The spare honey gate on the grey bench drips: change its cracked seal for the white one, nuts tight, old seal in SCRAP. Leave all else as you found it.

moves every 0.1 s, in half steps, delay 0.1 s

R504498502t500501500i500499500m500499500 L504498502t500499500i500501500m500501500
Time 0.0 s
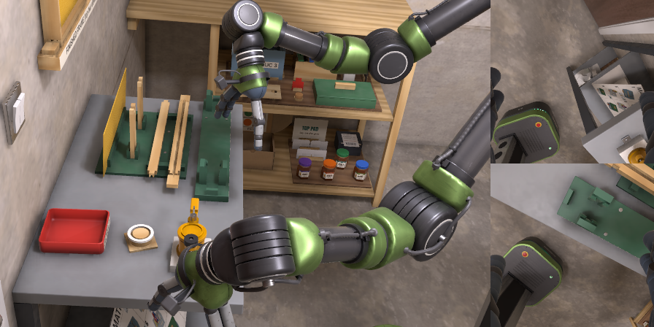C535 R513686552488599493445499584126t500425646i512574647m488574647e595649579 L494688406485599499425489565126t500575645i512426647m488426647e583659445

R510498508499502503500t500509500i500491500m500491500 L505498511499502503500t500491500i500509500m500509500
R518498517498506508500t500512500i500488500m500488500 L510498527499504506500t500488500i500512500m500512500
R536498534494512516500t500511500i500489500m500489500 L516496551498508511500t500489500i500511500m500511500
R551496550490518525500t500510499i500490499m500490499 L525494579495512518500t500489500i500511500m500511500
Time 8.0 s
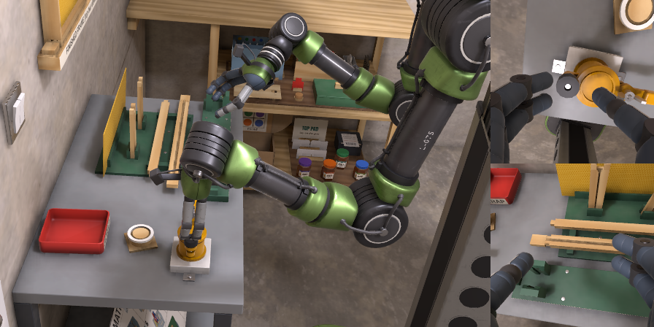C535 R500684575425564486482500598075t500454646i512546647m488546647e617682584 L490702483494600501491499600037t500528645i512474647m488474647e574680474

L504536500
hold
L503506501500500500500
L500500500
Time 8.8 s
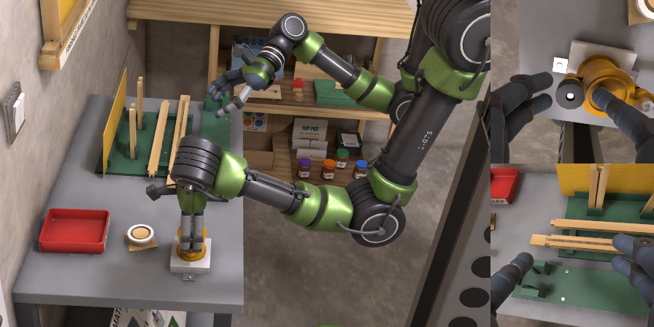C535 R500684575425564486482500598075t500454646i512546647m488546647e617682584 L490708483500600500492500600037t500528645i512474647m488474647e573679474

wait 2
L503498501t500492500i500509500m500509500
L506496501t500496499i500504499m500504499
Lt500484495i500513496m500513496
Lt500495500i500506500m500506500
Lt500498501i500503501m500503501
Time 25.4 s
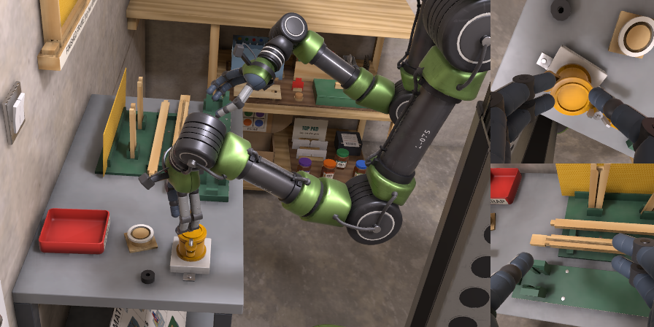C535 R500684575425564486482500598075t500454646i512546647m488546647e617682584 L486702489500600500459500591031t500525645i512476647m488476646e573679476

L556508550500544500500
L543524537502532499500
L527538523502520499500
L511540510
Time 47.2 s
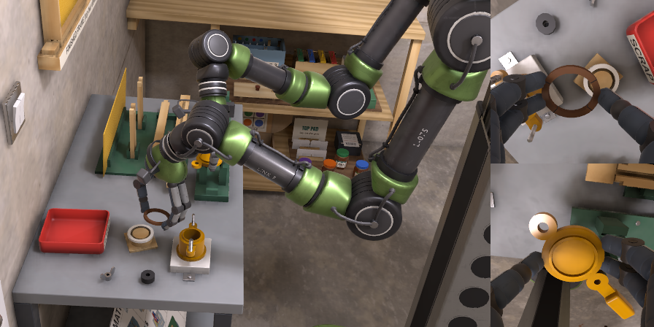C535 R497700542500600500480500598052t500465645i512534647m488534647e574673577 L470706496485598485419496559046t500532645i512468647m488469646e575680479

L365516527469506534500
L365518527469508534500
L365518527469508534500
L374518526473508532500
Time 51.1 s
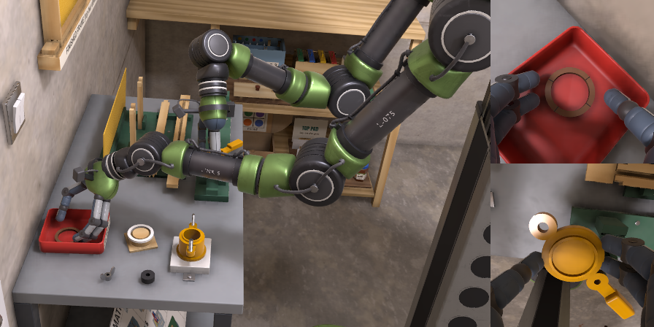C535 R497700542500600500480500598052t500465645i512534647m488534647e574673577 L428723504451577459431494572061t500539645i512462647m488461646e550670490

L526416500508498490500
L545434500517496482500
L563464498524494475500
L573490496528492470500
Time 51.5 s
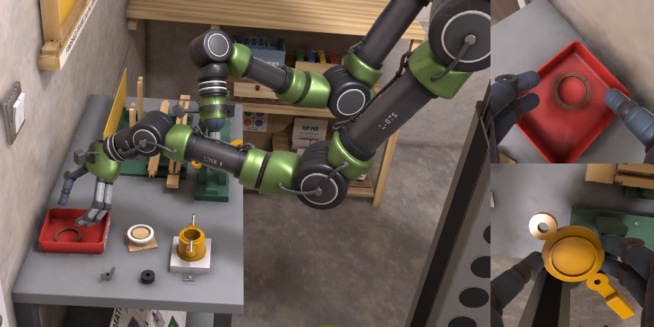C535 R497700542500600500480500598052t500465645i512534647m488534647e574673577 L431711504454580462430494571061t500539645i512461647m488461646e552671489

L576500496529492467500
L576504496529492467500
L579504497531492466500
L578504495532492468500
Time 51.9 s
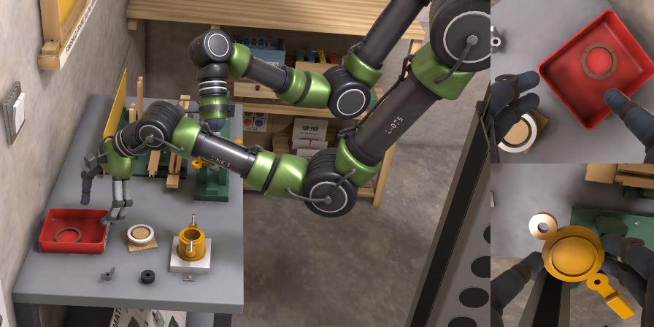C535 R497700542500600500480500598052t500465645i512534647m488534647e574673577 L443711503471592474426496567061t500540645i512461647m488461646e556673486

L577504498530492469500
L572504497528494470500
L563504498523494473500
L548504498519496478500
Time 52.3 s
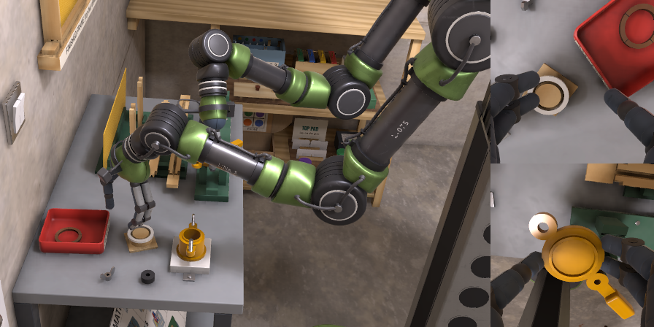C535 R497700542500600500480500598052t500465645i512534647m488534647e574673577 L456712503489599490423498564061t500540645i512461647m488461646e560675483

L535502499514496484500
hold
hold
hold
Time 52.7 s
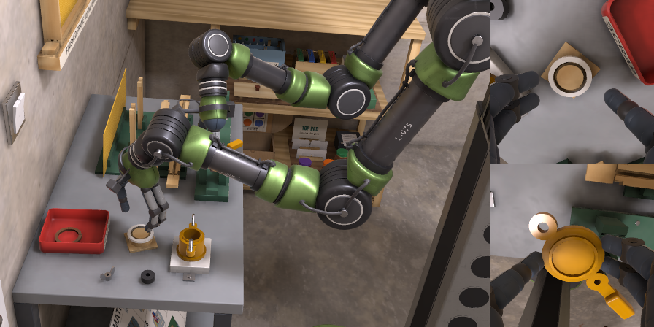C535 R497700542500600500480500598052t500465645i512534647m488534647e574673577 L463713503500600499421500562061t500540645i512461647m488461646e561676481

L503498501
Rt500515498i500485497m500486497
hold
hold
L503516501500504500500
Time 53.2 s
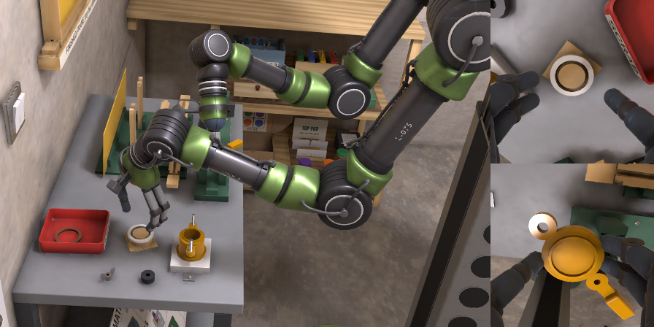C535 R497700542500600500480500598052t500465645i512534647m488534646e574673577 L463713503500600500421500561061t500540645i512461647m488461646e561676481

L504532502501508502500
L504546502501508502500
L504546502
L503542501500502500500
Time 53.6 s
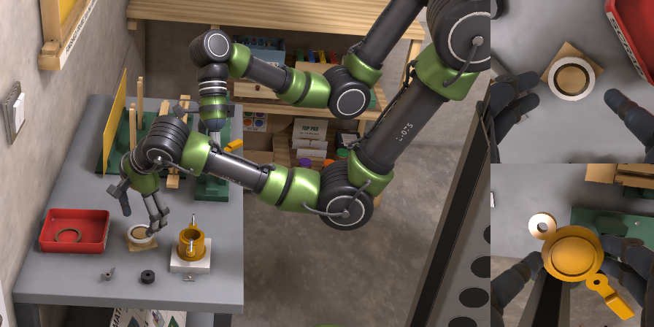C535 R497700542500600500480500598052t500465646i512534647m488533646e574673577 L463717503500600500423500564061t500540645i512461647m488461646e562676481

L503536501
L503524501
L503512501
hold
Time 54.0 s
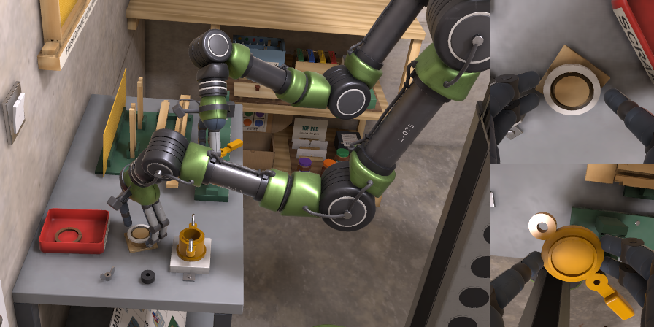C535 R497700542500600500480500598052t500465646i512534647m488533646e574673577 L463724503500600500424500565061t500540645i512461647m488461646e563676481

hold
hold
Rt500516497i500487497m500488498
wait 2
Lt500492500i500508500m500508500
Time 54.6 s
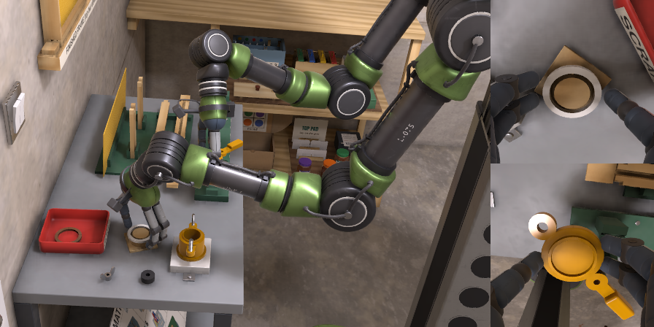C535 R497700542500600500480500598052t500465646i512534646m488533646e574673577 L463724503500600500424500565061t500540645i512461647m488461646e563676481

Lt500498500i500502500m500502500
Lt500492499i500506499m500506499
Lt500495500i500505500m500505500
hold
Lt500500501i500501500m500500501
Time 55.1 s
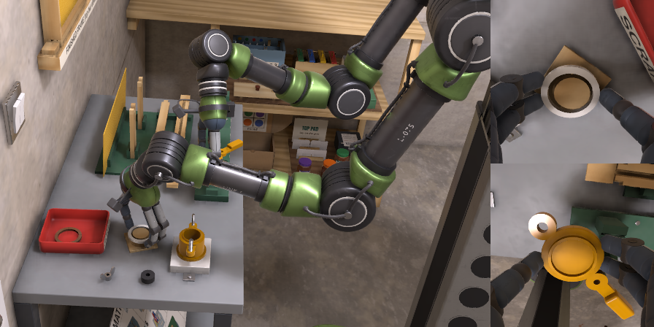C535 R497700542500600500480500598052t500465646i512534646m488533646e574673577 L463724503500600500424500565050t500533645i512467646m488467646e563676481

Lt500493499i500505499m500504500
Lt500487497i500509498m500509498
Lt500483495i500512497m500512497
Lt500485496i500513497
Lt500484496i500514497m500513497
L501494502i500515497
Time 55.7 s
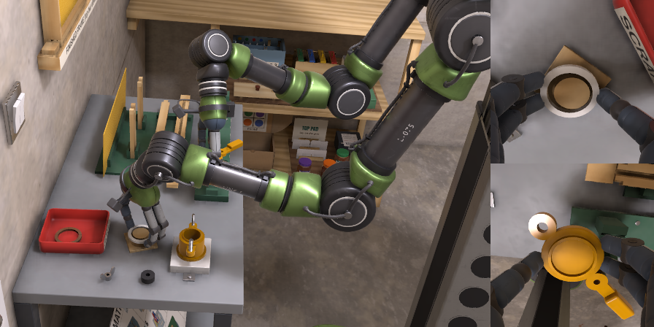C535 R497700542500600500480500598052t500465646i512534646m488533646e574673577 L463724503500600500424500565047t500531645i512467646m488468646e563676481

L503482501
L503462501
L508440497500494500500
L522424493500484500500
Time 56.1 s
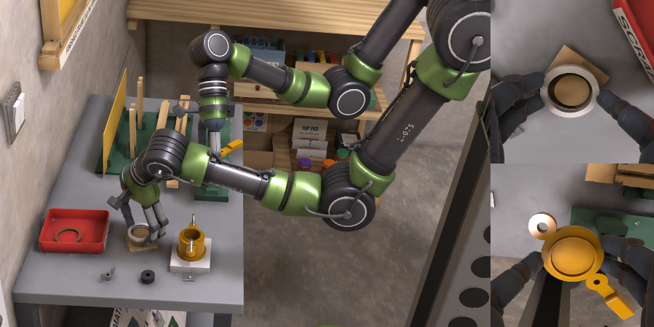C535 R497700542500600500480500598052t500465646i512534646m488533646e574673577 L463722503500600500424500565046t500531645i512467646m488468646e563676481

L541416486500474500500
L564420478500466500500
L587434468500468500500
L607458460500478500500
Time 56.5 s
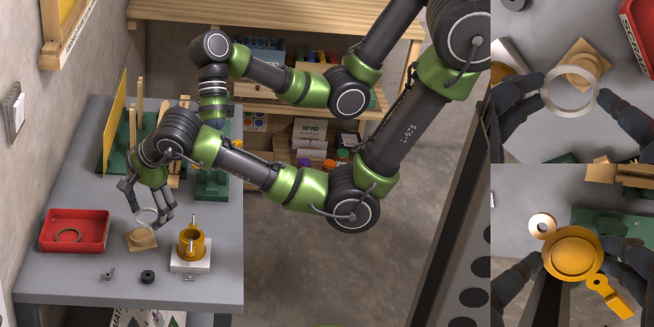C535 R497700542500600500480500598052t500465646i512534646m488533646e574673577 L468709501500600500417500555046t500531645i512467646m488468646e566677480

L612486457499488498500
L601508461
L574526471
L542540485
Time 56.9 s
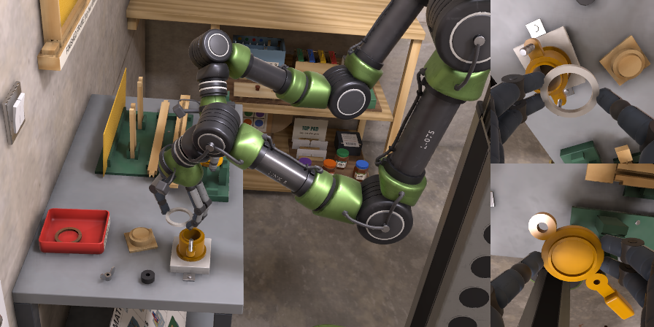C535 R498700542500600500480500598052t500465646i512534646m488533646e574673577 L486705494499600500411499546046t500531645i512467646m488468646e582681478

L517538494
L504526500
hold
hold
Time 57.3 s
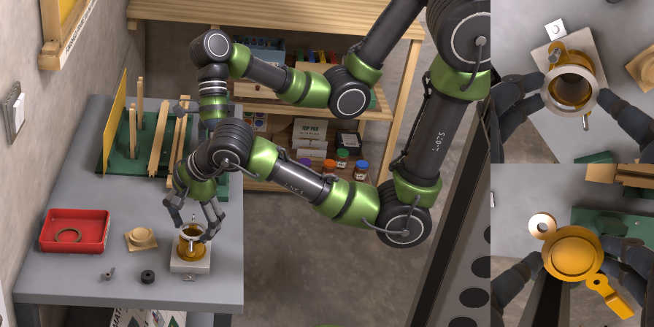C535 R497700542500600500480500598052t500465646i512534646m488533646e574673577 L491711492500600500411500546046t500531645i512467646m488468646e588682477

hold
hold
L503498501
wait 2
L501504502500504500500
L500510504499506498500
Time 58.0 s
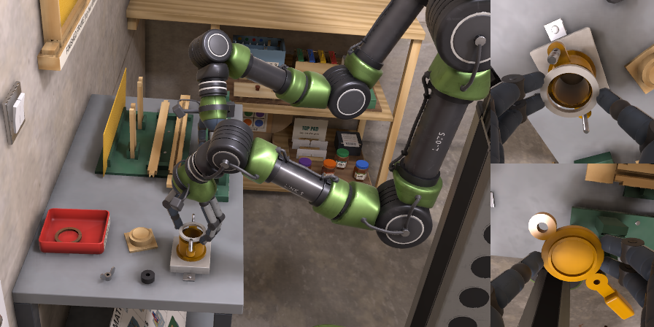C535 R497700542500600500480500598052t500465646i512534646m488533646e574673577 L491711492500600500411500546046t500531645i512467646m488468646e588682477

L500512504
L499510503
L501508502
L501508502
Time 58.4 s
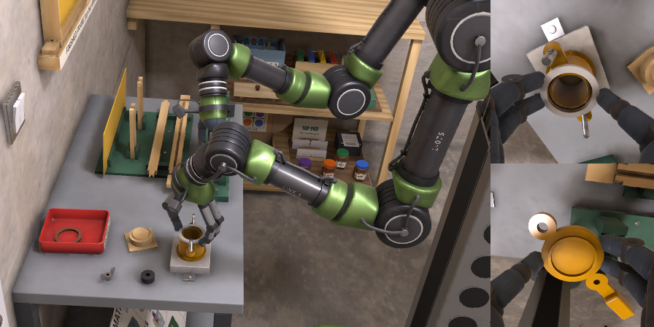C535 R497700542500600500480500598052t500465646i512534646m488533646e574673577 L490713493501600500413501549046t500531645i512467646m488468646e588682477

L503506501
L503504501
L503504501500504500500
L503504501500506500500
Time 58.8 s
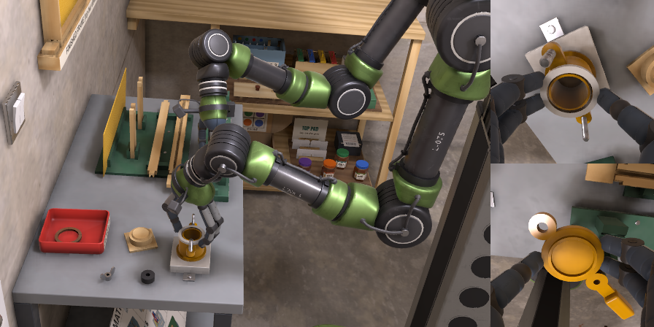C535 R497700542500600500480500598052t500465646i512534646m488533646e574673577 L490714493501600499413501549046t500531645i512467646m488468646e588682477

L503504501500514500500
L503504501500522500500
L503504501500530500500
L503504501500532500500
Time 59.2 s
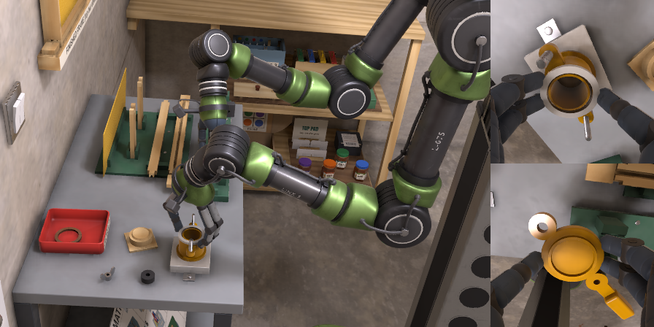C535 R497700542500600500480500598052t500465646i512534646m488533646e574673577 L490714493501600499417501556046t500531645i512467646m488468646e588681477

hold
hold
L502502499500506500500
hold
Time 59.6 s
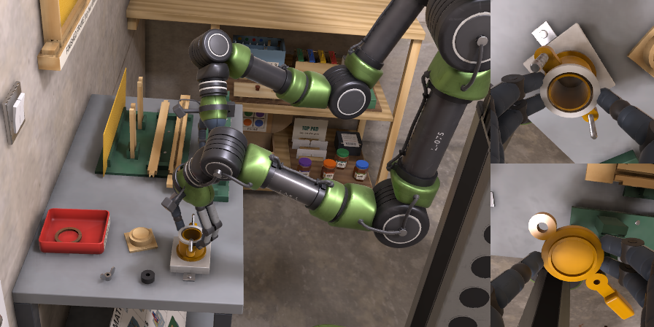C535 R498700542500600500480500598052t500465646i512534646m488533646e574673577 L490714493501600499424501565046t500531644i512467646m488469646e587681477

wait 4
L502500499
L503498501
L503496501
hold
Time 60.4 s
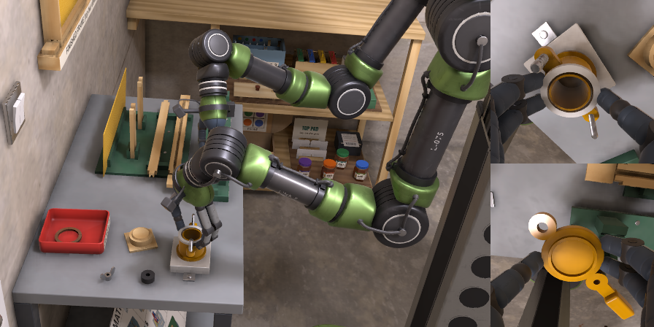C535 R497700542500600500480500598052t500465646i512534646m488533646e574673577 L491714493501600499425501566046t500531645i512467646m488469646e586681477

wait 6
Lt500492499i500507499m500506499
Lt500500499i500501500m500501500
Lt500501500i500499500m500498500
Lt500502500i500497500m500497500
L500498500t500503500i500496500m500496500
Lt500506500i500494500m500495500
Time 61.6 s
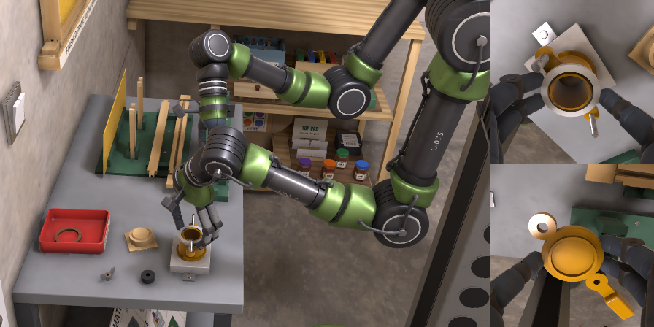C535 R497700542500600500480500598052t500465646i512534646m488533646e574673577 L491714493501600499425501566051t500533645i512465646m488467646e587681477

Lt500506500i500496500
Li500498500m500496501
Lt500502501
hold
R501500494500496500500 L503484501
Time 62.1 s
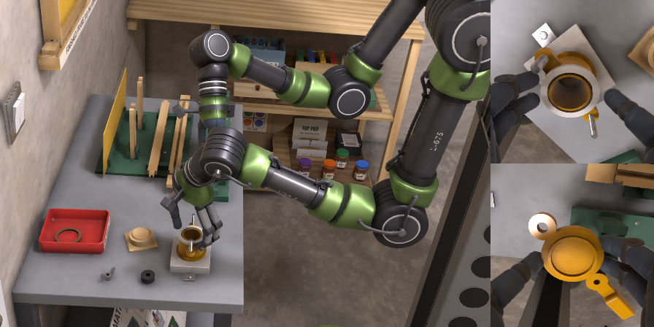C535 R497700542500600500480500598052t500465646i512534646m488533646e574673577 L490714492501600499425501566062t500540645i512461646m488461647e586681477

R499500484500490500500 L503458501
R498500463502482499500 L486438490501504502500
R495500444502472499500 L460434471501514502500
R493500426503464501500 L427450449501524502500
